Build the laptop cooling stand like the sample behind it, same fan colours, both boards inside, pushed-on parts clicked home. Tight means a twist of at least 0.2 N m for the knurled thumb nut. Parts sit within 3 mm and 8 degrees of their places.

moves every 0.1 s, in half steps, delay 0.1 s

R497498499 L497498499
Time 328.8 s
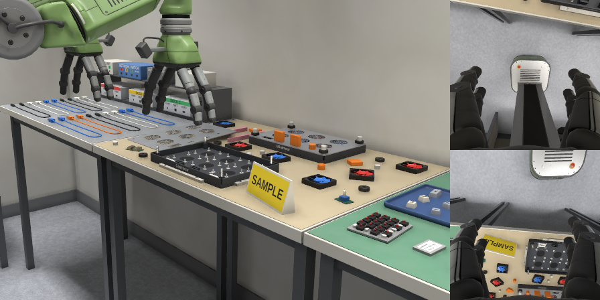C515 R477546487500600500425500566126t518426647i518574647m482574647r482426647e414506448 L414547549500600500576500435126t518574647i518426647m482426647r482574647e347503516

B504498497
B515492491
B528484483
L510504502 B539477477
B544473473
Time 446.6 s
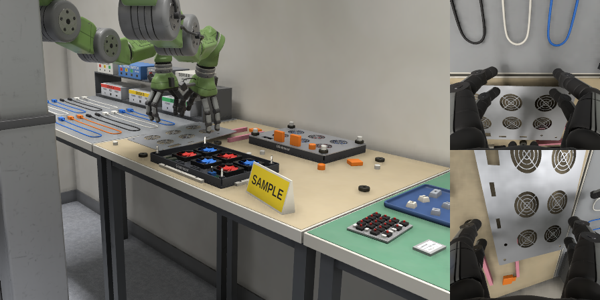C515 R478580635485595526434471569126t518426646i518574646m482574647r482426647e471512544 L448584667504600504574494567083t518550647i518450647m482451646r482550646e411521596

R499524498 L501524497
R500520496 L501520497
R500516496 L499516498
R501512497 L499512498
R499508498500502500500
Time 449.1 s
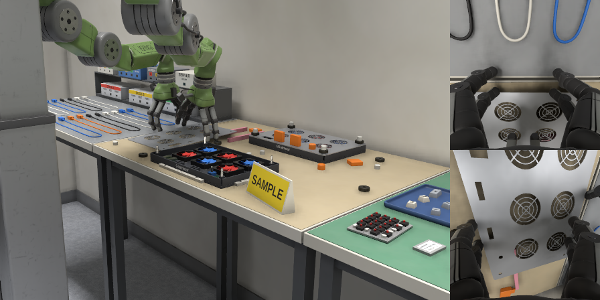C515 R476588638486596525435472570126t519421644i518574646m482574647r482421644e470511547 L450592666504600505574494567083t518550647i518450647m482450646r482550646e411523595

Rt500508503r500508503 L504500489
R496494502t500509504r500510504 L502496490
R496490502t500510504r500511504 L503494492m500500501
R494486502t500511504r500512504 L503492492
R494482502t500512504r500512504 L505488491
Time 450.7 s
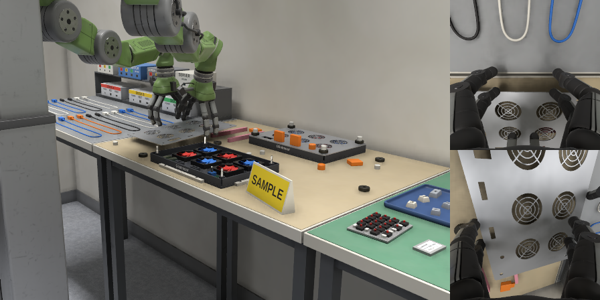C515 R476581637484596523435472571126t519425647i518574646m482574647r482425646e471509547 L450585666506600501574495567083t518550647i518450647m482451646r482550647e411520596

R499436492500506509500 L516446482480506493500
R503438471501518506500r500515505 L534444468487516499500
R508452442502532504500r500515505 L556456448494530501500m500498500
R513472418502542504500t500514504 L574476429496542500500
R515488404503548503500 L585494415496548500500
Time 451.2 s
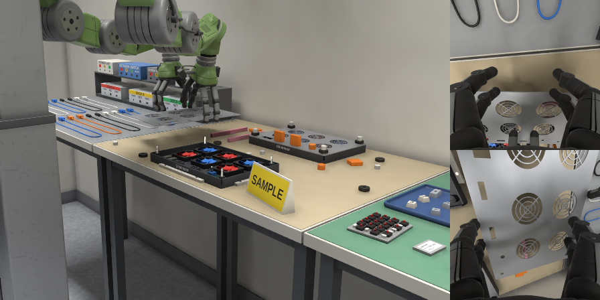C515 R480570625487596524451472583126t518425646i518574646m482574647r482425646e470512534 L459574659505600492586500552083t518550647i518450647m482451646r482550647e416514598

R515492404503550503500 L589500409496550500500
R514494407503550503500 L588502405496550500500
R515494409503550503500t500515504r500516505 L586502402495550498500
R513494409503550503500e479522407 L586502395495548498500
R513492409504550500500e476516410 L585502389496550500500m500497500
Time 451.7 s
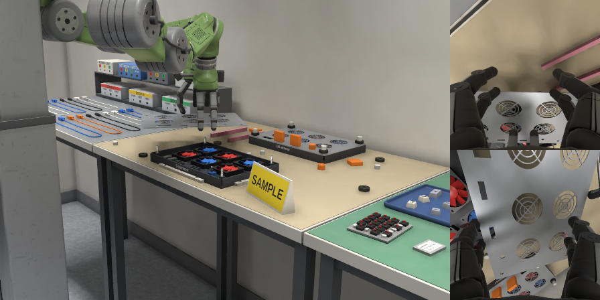C515 R485570599498596528492472596126t518425646i518574646m482574647r482425646e465519507 L481574638501600490600500509083t518550647i518450647m482451647r482550647e425513590

R513492409504550500500r500516505e476510414 L583502384496550500500
R514492411504550500500 L578502379496550500500
R513494414503550501500 L577504375496550500500
R514492416504550500500r500517505 L573502372496550500500
R513492418504552498500 L567502369496550500500
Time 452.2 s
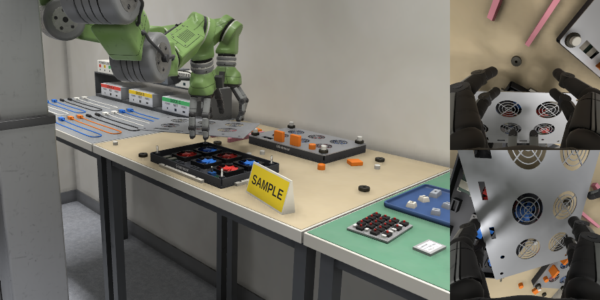C515 R488570573510596527534472590126t519426646i518574646m482574647r482426647e458520484 L502574610496600491594501465083t518550647i518450647m482451647r482550647e436511581

R513494420504552498500t500515504 L564504366496550502500
R513494425504548498500 L557504369494548502500m500496500
R513492434504544498500 L547504377494544502500
R510492448503536497500 L534504396496536502500
R511492465503528497500 L521504421496526502500
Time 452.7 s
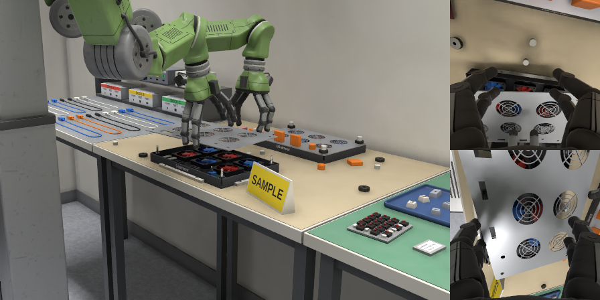C515 R491570553519596521567472569126t519426646i518574646m482574647r482426647e452516468 L518574582492599494573501431083t518550647i518450647m482451647r482550647e447507570

R508492483503518497500t499514505 L506504447496516502500
R506494498 L496504471r500501499
Re503552512
Re506550513
Rt500515504
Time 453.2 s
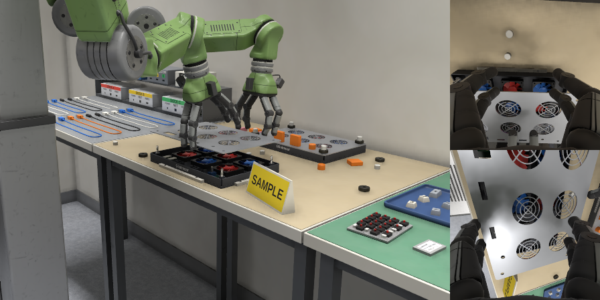C515 R491570549521596519572472564126t518426647i518574646m482574647r482426647e451516465 L521574576492600494568501426083t518550647i518450647m482450647r482549646e449507567

R505498507e502512504 L487510490m500496499r500502500e499500498
R505510507e502510504 L486520488r500502501e497510497
R503520507t501515504 L486528488498502501500
R503524507505502496500 L486532488
R503522507 L487532490
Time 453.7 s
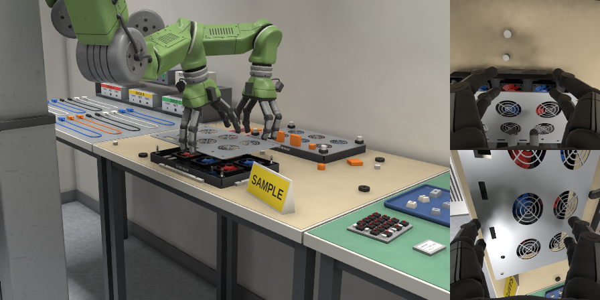C515 R491575549521596519572472564126t519426647i518574646m482574647r482426647e451518465 L520578576493600494567500426083t518550647i518450647m482450646r482550647e448509567

R503518507 L487530490
R504510509 L488522492
R506502508
R506496508
hold
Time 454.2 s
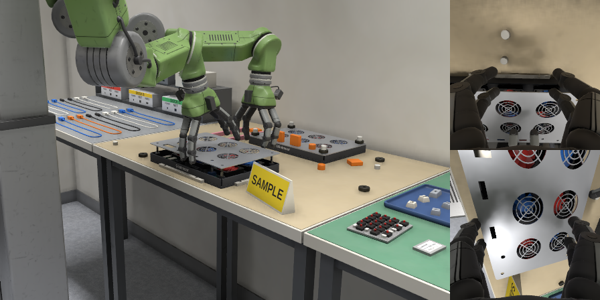C515 R491579549521596519572471563126t519426647i518574646m482574647r482426647e451519464 L520582576493600494567500426083t518550647i518450647m482450646r482550647e448511567

Rt499514504
R506494508 L487506490
R506496508 L487510490
R506500508e501514502 L487514490m500496500e499502498
R504502509e502512504 L488514492r500503500e501504497
R504502509 L488514492
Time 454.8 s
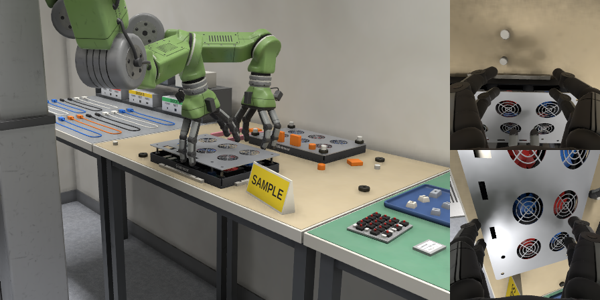C515 R490580549521596519572471563126t518426647i518574646m482574647r482426647e451521464 L520583576493600494567500426083t518550647i518450647m482450647r482550647e448511567

R506502508 L490514491
R506502508
Rt500513504r500515504 L488508492
hold
Lr500503499
hold
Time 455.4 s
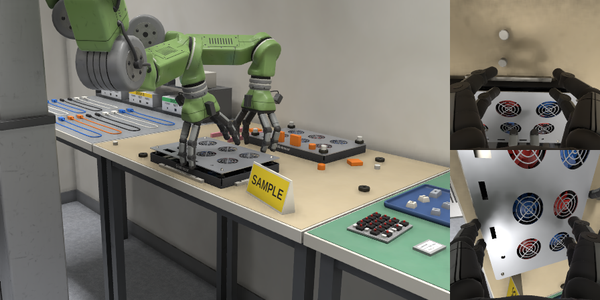C515 R490582549521596519572471563126t518426647i518574646m482574647r482426646e451521464 L520585576493600494567500426083t518550647i518450647m482450647r482550647e448512567

R504494509r500515505 L490504491499500503500
R502496506 L491506493502500499500
R500498504t501512504 L491508495504500498500r500503500
R499500503 L491508495504500498500
R499500503503500497500r500512504 L494508496503500497500
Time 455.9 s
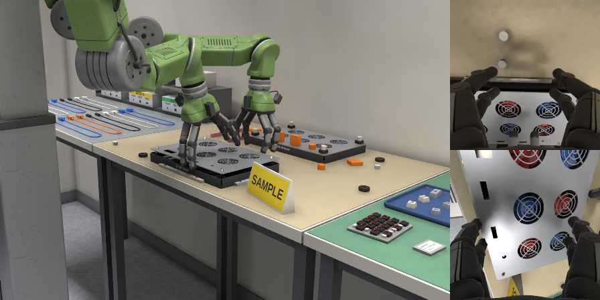C515 R490582548522596520572471563126t519429648i518574646m482574647r482429648e451521463 L520586576495600496567500426083t518550647i518450647m482450647r482550646e447513566

R499500503t500508502 L495508498503500497500
R496502502r500509503 L497506499503500497500
R496504502t500505501r500507502 L497506499505500496500
R495502498t500503500r500505501 L501504502r500502500
R491498493t500501500r500503500 L506498508m500499500
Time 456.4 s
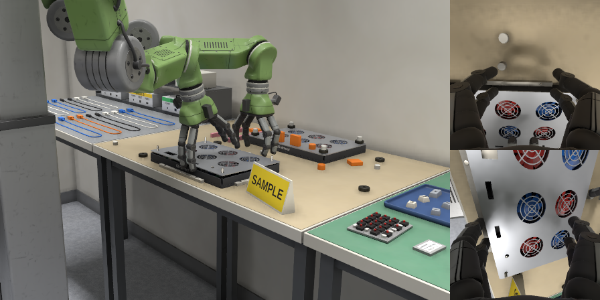C515 R489583548522595520571470563125t519433649i518574646m482574647r482433649e451521462 L520587576499600500567501426083t518550647i518450647m482447647r482552646e445515565

R488486492t500498500r500501500 L508484509m500502500r500499500
R491466495t500494499r500496499 L505464507m500503500r500498500
R495450498t500493498r500492498 L501450502m500503500
R495440498r500492497 L498442501
R495452498r500494498 L498452501
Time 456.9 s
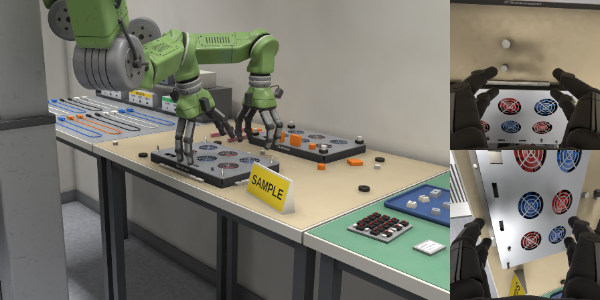C515 R488576547523595521571469563126t519428647i518574646m482574647r482430648e451520460 L522580577499600500567500426083t518550647i518450647m482449646r482551646e446512566

R497476499 L498474501
R500494500
hold
hold
hold
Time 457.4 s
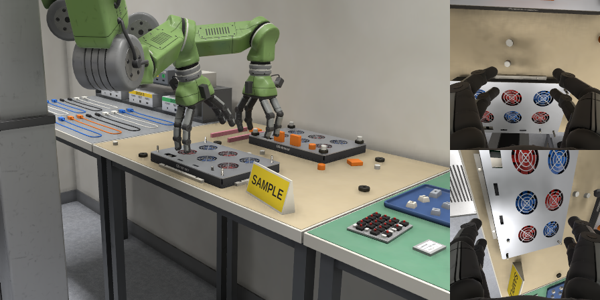C515 R488571546523595521571469563126t519426647i518574646m482574647r482426647e451520460 L522575577499600500567501426083t518550647i518450647m482449646r482551646e446510566

R496498500
R494498502 L496498502
R494500502
L496500502
hold
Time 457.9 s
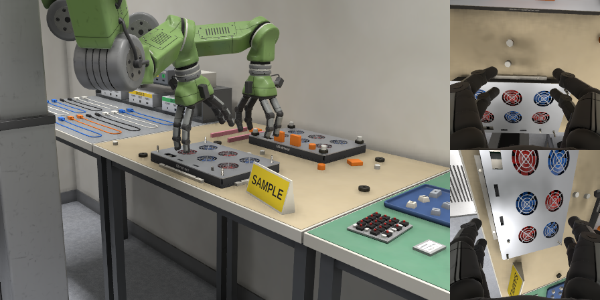C515 R487571547523595521571469563126t519426647i518574646m482574647r482426647e451520460 L522575578499600500567501426083t518550647i518450647m482449646r482551646e446510566

hold
Rt500502500i500497500m500498500r500502500 L492498506500482500500t500499500i500502500m500503500r500497500
Rt500508500i500492500m500492500r500508500 L488498512502460499500t500493500i500508500m500508500r500491500
Rt500512500i500488500m500488500r500512500 L483500521502438499500t500489500i500512500m500512500r500487500
Rt500511500i500489500m500489500r500511500 L479500527500422500500i500512500m500512500r500487500
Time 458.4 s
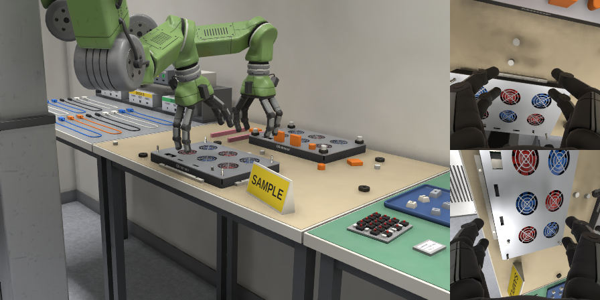C515 R487571547523595521571469563116t519434647i518566647m482566647r482434647e451520460 L520575580499600501584501446070t518543647i518457647m482456646r482543646e444512567

Rt500508500i500489500m500489500r500510500 L478500529500412500500t500494500i500512500m500512500r500488500
Rt500505500i500489500m500489500r500510500 L475500528502410499500t500493500i500512500m500512500r500488500
Rt500505500i500489500m500489500r500510500 L477500527503410501500t500489500i500512500m500512500r500488500
R498498501t500506500i500489500m500489500r500510500 L477500527503410501500t500488500i500505500m500506500r500495500
R505498507499494498500t500507500i500489500m500489500r500511500e500514511 L478500529502410499500t500495500i500505500m500505500r500495500e495506504
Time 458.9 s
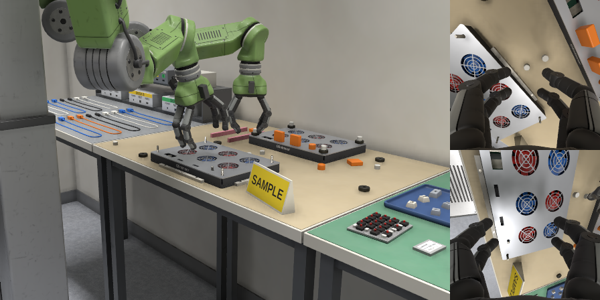C515 R487571547523595521571469563088t519445647i518549647m482549647r482449647e451520461 L515576588498600501597501524040t518529647i518473647m482473647r482526646e441517569

R514498513497488497500t500508500i500488500m500489500r500511500e500512511 L475500528502408499500t500495500i500503500m500504500e487514510
R523498523496480495500t500508500i500488500m500489500r500511500e499500513 L475500528502410499500t500491498i500513497m500513497r500487497e489518509
R531498532493474494500t500509500i500488500m500488500r500511500 L478500529504410498500t500498500i500502500m500502500r500499500e489516509
R543498540491466493500t500509500i500488500m500488500r500512500 L478502529504410498500t500493498i500510497m500510497r500490497
R549500544490462491500t500508500i500489500m500488500r500512500 L477502527502410499500t500502501i500495502m500495502r500505502
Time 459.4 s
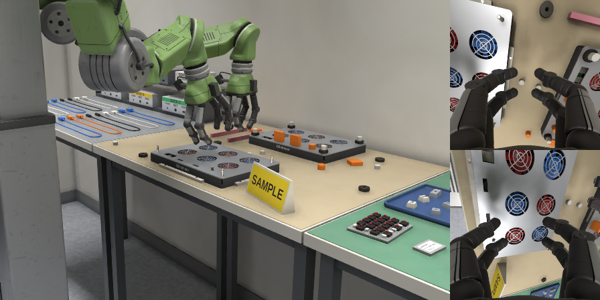C515 R495571554523595521556470577057t519458647i518531647m482532647r482466647e452523470 L509576595498600502548499588025t518522646i518481645m482481645r482519645e437521572

R556498543491458489500t500511500i500494500m500494500r500507500 L477500527502410499500i500496501m500496501
R561500539491456489500t500512500i500496500m500495500r500506500 L477500527503410501500r500506502
R565500531489456490500t500513500i500498500r500504500 L477500527504410500500
R568500521489456490500t500509498i500485496m500485496r500516496 L479498527504408498500
R569500509490454491500t500503500i500499500m500499500r500502500 L477500527504408498500
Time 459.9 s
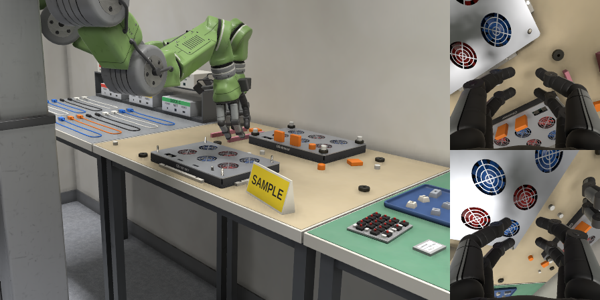C515 R512571563523595520519475595030t519476647i518522646m482522646r482478647e458526485 L503576603497600503467496594030t518523647i518477646m482477646r482523647e434524574

R568502497489454494500t500501500 L477500527504410498500
R569502483487452495500r500494501 L477500527506410498500
R566504471486450497500 L477500527506410498500
R563504464486448497500m500501500 L477500527504410498500
R561504459486448497500 L477500527504410498500
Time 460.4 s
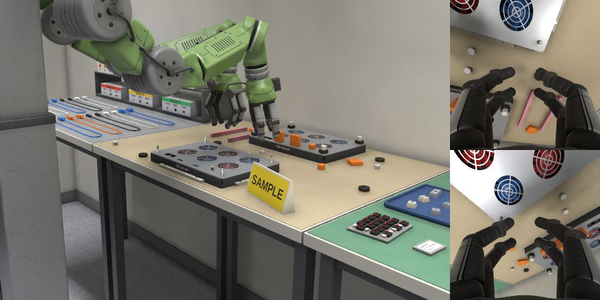C515 R530573559517597518474486596031t519477647i518523647m482523647r482477647e466527493 L498577610496600503408495540030t518523647i518477646m482477646r482523647e431528576

R559504455488448497500 L477500527506410498500
R558504453488448497500 L477500527506410498500
R557504451489450496500 L477500527506410498500
R558504453490450498500 L479502527506410498500
R558506453490448498500 L480506524506412498500e492504508
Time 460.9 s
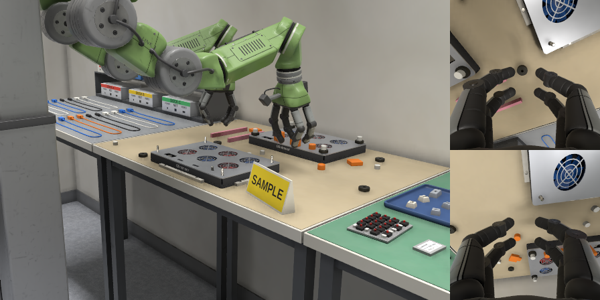C515 R546574546511598515434496575031t519477647i518523647m482523647r482476646e475527496 L492577618495600504409497459030t518523647i518477646m482477646r482523647e429531579

R558504453490448498500 L483512521506418498500
R558504453490448498500 L487520514505438496500
R558504453491448500500 L492522508503462497500
R560504452493448499500 L496516502502482499500
R560504452493448499500
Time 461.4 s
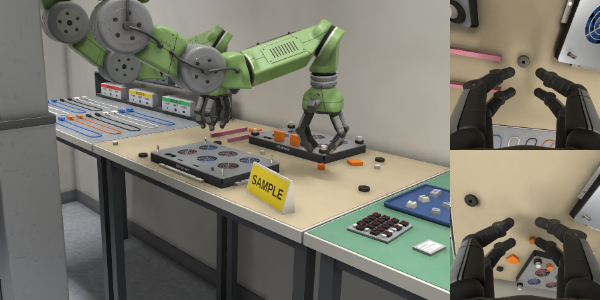C515 R562576534505599511407500535031t519477647i518523647m482523647r482476646e488526498 L490582621494600505438500421030t518523647i518477646m482477646r482523647e428533579

R558504453493448499500
R554502455496448500500 L497498499500500500500
R550502459496454500500
R542504467496460500500
R531512476497468499500
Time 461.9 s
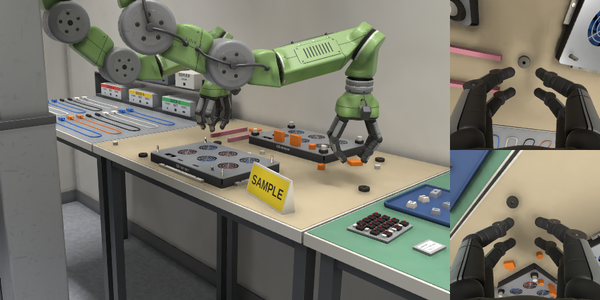C515 R576578523499600508400500492031t519477647i518523647m482523647r482476646e502523497 L490582621494600505439500421030t518523647i518477646m482477646r482523647e428533579

R521518482499474498500
R509520490499484498500
R502518495499492498500
hold
hold
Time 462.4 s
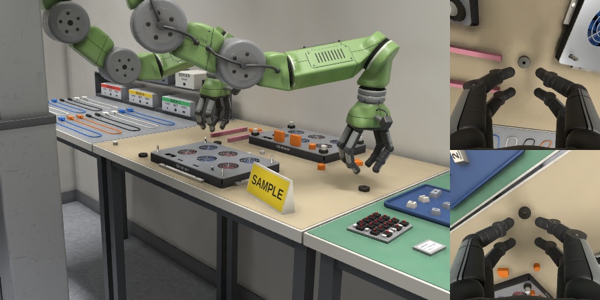C515 R580583520499600507402500479031t519477647i518523647m482523647r482476646e505523497 L490582621494600505439500421030t518523647i518477646m482477646r482523647e428533579

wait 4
R498498501
hold
hold
hold
R496512502e503488503 L498512501e498490501
R496526502e503494503 L498526501e500488500
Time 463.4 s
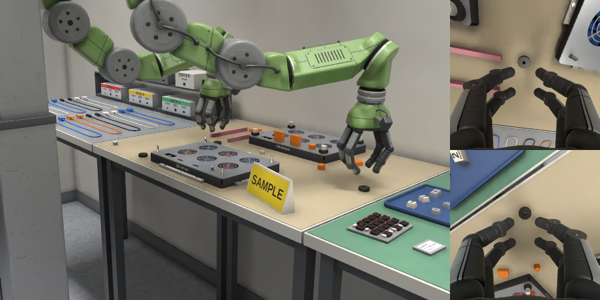C515 R580583520499600507402501479031t519477647i518523647m482523647r482476646e505522497 L490582621494600505438500421030t518523647i518477646m482477646r482523647e428532579

R496534502500500500500e501498502 L499538503e498502501
R496538502e503512503 L496542502e500508500
R496534502 L496536502
R498524501 L498528501
R497514499 L498516501
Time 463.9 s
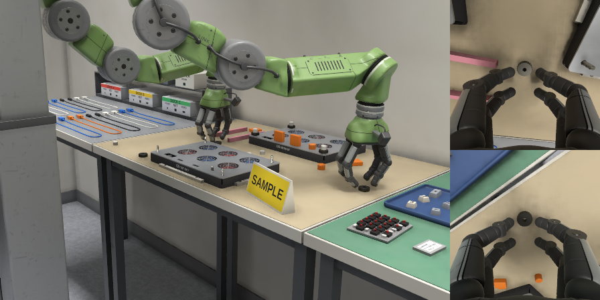C515 R579592521498600507402500479031t519477647i518523647m482523647r482476646e505524497 L490592621494600504439500421030t518523647i518477646m482477646r482523647e427533579

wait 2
L497500499
Lt500501500
hold
Rt500505500i500495500m500495500r500505500 Lt500495500i500505500m500505500r500495500
Lt500495500
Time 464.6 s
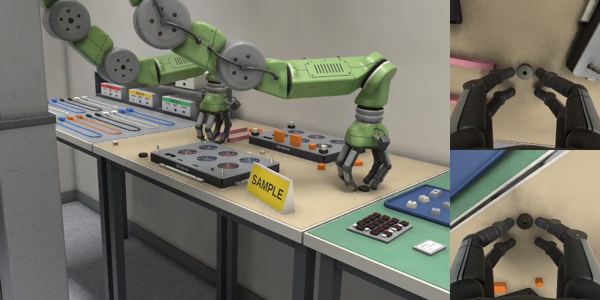C515 R580593521499600507402500479031t519477647i518524646m482523647r482476646e506524497 L490593622494600505439500421030t518523647i518477646m482477646r482523647e427533579

Rt500505500m500495500r500505500 Lt500495500r500495500
Rt500505500i500495500m500494500r500505500 Lt500495500i500502500m500505500r500494500
Rt500506500i500495500m500495500r500505500 Lt500500499i500500499m500505500r500495500
Rt500501500i500499500m500494500r500505500 Lm500505500r500494500
Rm500494500r500505500 Lt500501500m500505500r500494500
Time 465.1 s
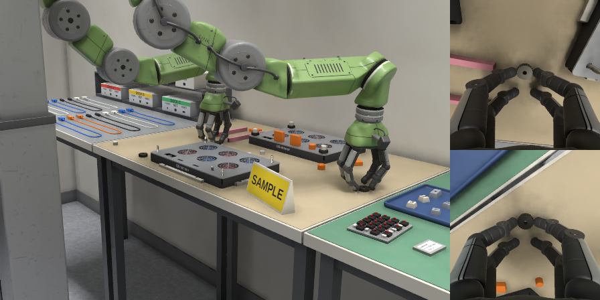C515 R580593521499600507402500479022t519483647i518521647m482515647r482484647e506524497 L490593621494600505439500421024t518519647i518479646m482485647r482515647e427533579

Rm500494500r500505500 Li500499500m500505500r500494499
Rm500494500r500505500 Lt500501501m500505500r500494500
Rm500494500r500505500 Lt500501500m500505500r500495500
Rm500495500r500505500 Lm500505500r500495500
Rr500505500 Lm500505500
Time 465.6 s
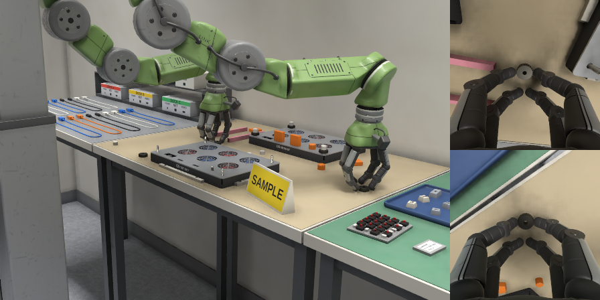C515 R580593521499600507402500479023t519482647i518521647m482507647r482491647e506524497 L490593622494600505439500421025t518520647i518478646m482492647r482507647e427533579

Rt500506498i500492498m500493496r500507497 Lt500491498i500511497m500511495r500489495
Rt500515494i500480492m500481489r500518490 Lt500483494i500523491m500522487r500477487
Rt500522490i500469486m500471481r500528482 Lt500477490i500531485m500530480r500469479
Rt500522489i500467484m500470480r500529481 Lr500470480
R496488500t500522489 L498490501t500478489i500530485r500470480
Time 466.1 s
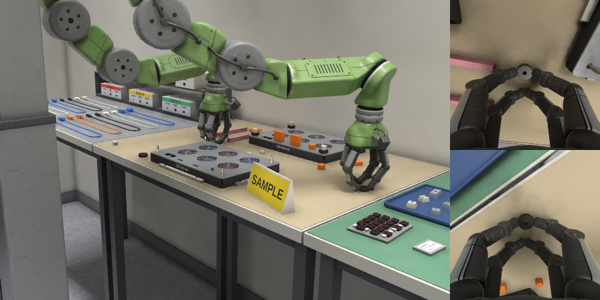C515 R580593521499600507402500479019t519485646i518519646m482504646r482494646e506524497 L490593621494600505439500421019t518517646i518482645m482495646r482505646e427533579

R496466500500498500500 L498472501t500478490i500530486
R485436506500490500500 L496448495
R463416520500478500500 L492426486500504500500
R435420537500468500500 L481418467500508500500
R407444553500464500500 L471422443500510500500
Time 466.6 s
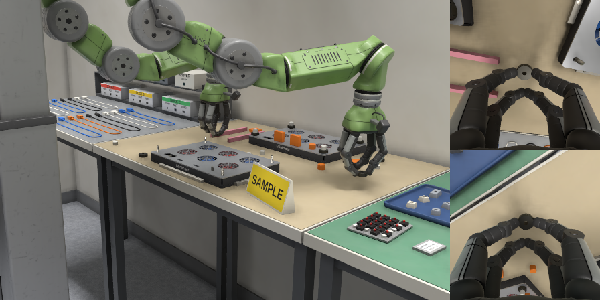C515 R575580524499600507405501469019t519485646i518519646m482504646r482495645e500523498 L489581620494600505437500422018t518516646i518481645m482495646r482505646e426531577

R392466562500462500500 L466436427498508501500
R385474567498460501500 L467450425498508501500
R387478566499460503500 L475474441
R388480568500460504500 L484502463499504503500e480498485
R390480567500462504500e450502504 L493514483e490498491
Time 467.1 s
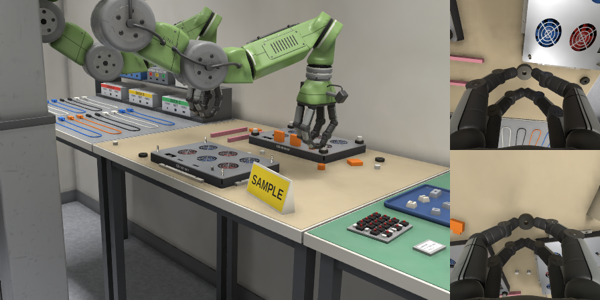C515 R547571540497600505421501438019t519485646i518519646m482504646r482495645e482524499 L482569603495600506432501427018t518516646i518481645m482495646r482505646e418530570

R396480562501464502500 L496510495e495500498
R417492549501472502500 Le498502501
R445508530501482502500
R471518515501490502500
R489512505
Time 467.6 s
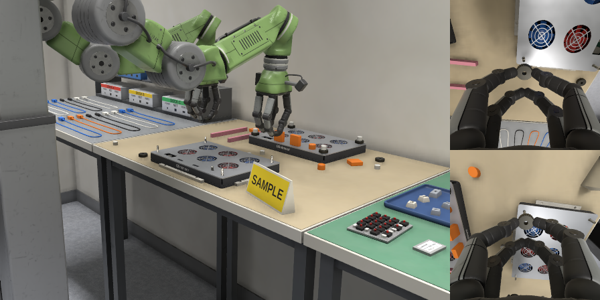C515 R527570552496600504439501421019t519485646i518519646m482504646r482494645e474526499 L481571602494600505432500427018t518516646i518481645m482495646r482505646e417530569

R498502501501498502500
hold
R497498499
R497508499 L497506499
R498530501 L496518502
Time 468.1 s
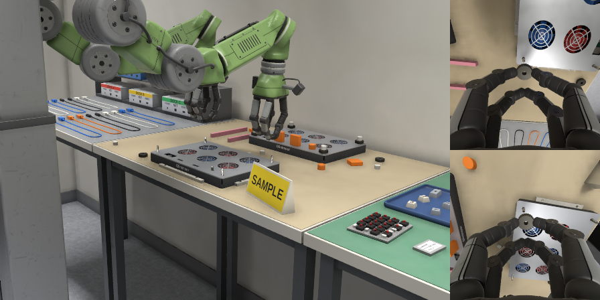C515 R526571552494600505440500420019t519485646i518519646m482504646r482494645e474526499 L482571602494600505432500427018t518516646i518481645m482495646r482505646e417530569

R499544503 L496530502
R500546504 L499536503
R502534504 L499534503
R501516502 L498530501
L497520499501500497500
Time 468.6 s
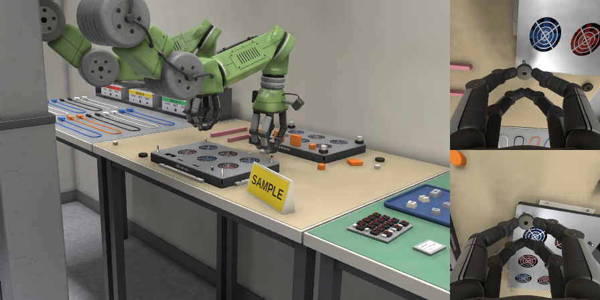C515 R527581553494600504440500420019t519485646i518519646m482504646r482494645e474530499 L481579603494600505432499427018t518516646i518481645m482495646r482505646e416534569

hold
R497498497
hold
hold
hold
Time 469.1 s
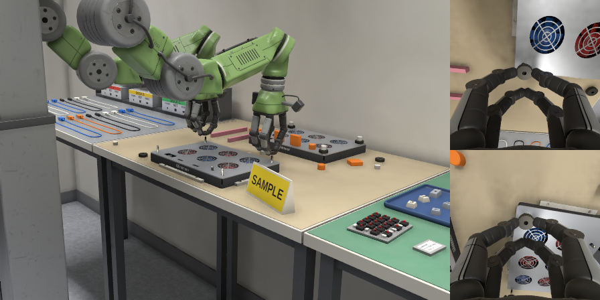C515 R527581553494600505440500420019t519485646i518519646m482504646r482494645e474530499 L481581603495600505432500427018t518516646i518481645m482495646r482505646e415535569

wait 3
R499502498 L498500501
R500504500 L501502502
R500508500 L501504502
R498510501 L500506500
R497510499 L497508499
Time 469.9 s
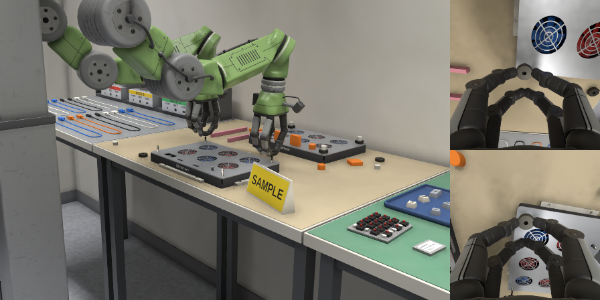C515 R527583553494600504440500420019t519485646i518519646m482504646r482494645e474531499 L482582603495600505432500427018t518516646i518481645m482495646r482505646e416535569

R497508499 L497508499
R499508498 L497510499
R500510500 L497512499
R498496501 L497498499
hold
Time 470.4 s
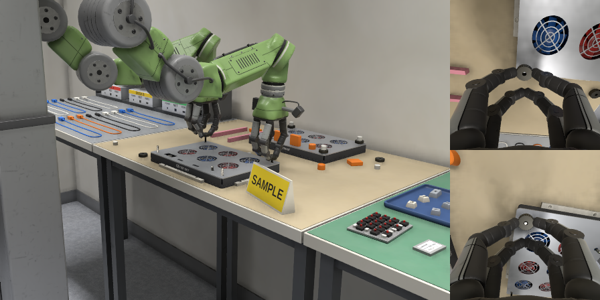C515 R527585553494600505440500420019t519485646i518519646m482504646r482494645e474531499 L482583603496600505432501427018t518516646i518481645m482495646r482505646e416535569

hold
hold
hold
hold
R499500498 L497502499
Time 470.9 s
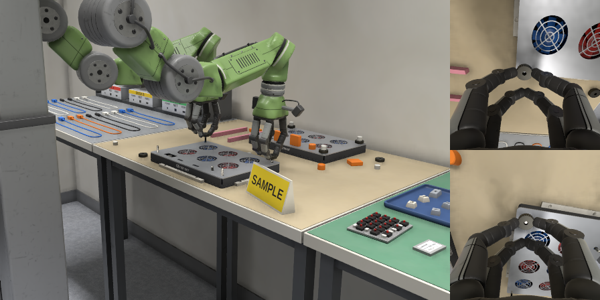C515 R527584553494600505440500420019t519485646i518519646m482504646r482494645e473531499 L482583603495600505432500427018t518516646i518481645m482495646r482505646e416535569

R499502498 L497506499
R499504498 L497510499
R497506499 L497512499
R500498500 L497498499
hold
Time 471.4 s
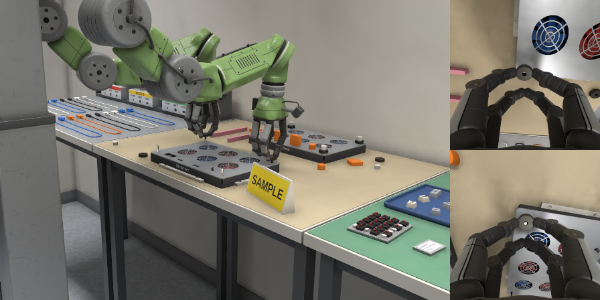C515 R527585553494600505440500420018t519485646i518519646m482504646r482494645e474531499 L482583603496600505431501427018t518516646i518481645m482495646r482505646e416535569

R500496500
hold
hold
hold
hold
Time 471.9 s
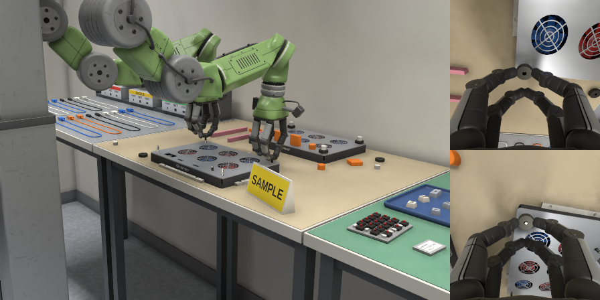C515 R527585553494600505440500420018t519485646i518519646m482504646r482494645e474531499 L482583603495600505432500427018t518516646i518481645m482495646r482505646e416535569

R497502499 L498502501
R497506499 L498506501
L499508498498502501500
L499508498
L497508499500500500500
